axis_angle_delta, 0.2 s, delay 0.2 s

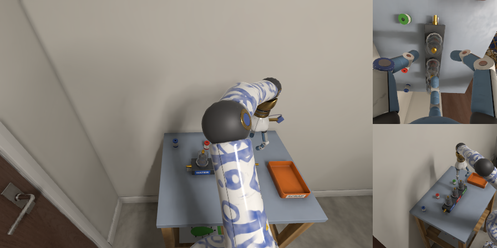R 542 -138 197, 0 1 -100, -89 45 0, 65, tips 0 -41 147, 35 20 146, -35 20 146. Base. Camera 25 149 750, 76 -2 -66, -3 -100 0

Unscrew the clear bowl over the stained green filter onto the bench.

position: 0.1 -0.3 -1.9; rotation: -0.04 -0.20 0.98 0.1; gripper: 6.6; index: 0.0 0.0 0.0; middle: 0.0 0.0 0.0
base: 0.0 0.0 0.0
